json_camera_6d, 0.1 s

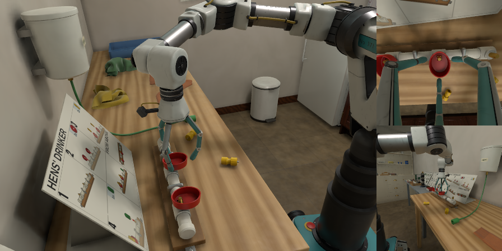R -32 99 799, 5 85 52, 35 -51 79, 75, tips 0 -44 199, 38 22 199, -38 22 199. Base. Camera 587, -6 -85 -53
{"arm": {"position": [-0.032, 0.099, 0.799], "rotation": [-0.937, -0.144, 0.317, 0.345, -0.505, 0.791], "gripper": 0.075, "thumb": [0.000, -0.044, 0.199], "index": [0.038, 0.022, 0.199], "middle": [-0.038, 0.022, 0.199]}, "base": [0.000, 0.000, 0.000]}

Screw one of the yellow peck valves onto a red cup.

{"arm": {"position": [-0.014, 0.075, 0.793], "rotation": [-0.957, -0.172, 0.236, 0.291, -0.509, 0.810], "gripper": 0.077, "thumb": [0.000, -0.044, 0.199], "index": [0.039, 0.023, 0.199], "middle": [-0.039, 0.022, 0.199]}, "base": [0.000, 0.000, 0.000]}
